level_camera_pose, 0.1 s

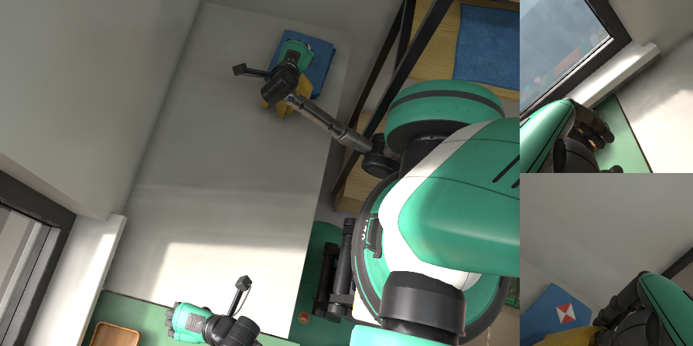R 82 957 641, 12 94 33, 31 -35 89, 0, tips 13 37 124, 21 49 125, 4 51 127, -12 47 122, -27 49 109. L -158 1038 18, -13 99 3, 96 13 -25, 28, tips 15 -25 124, 21 -68 126, 4 -68 125, -12 -69 122, -27 -70 110. Base. Camera 1199, 0 94 33, 100 0 0
R521739410512594533531465589000t500500500i500500500m500500500r500500500l500500500 L461760254487599503596513475028t500500500i500500500m500500500r500500500l500500500 B500500500

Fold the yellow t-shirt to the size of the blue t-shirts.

R521743412511596528531470590000t509546472i496473485m501484490l500501500 Lt501500500
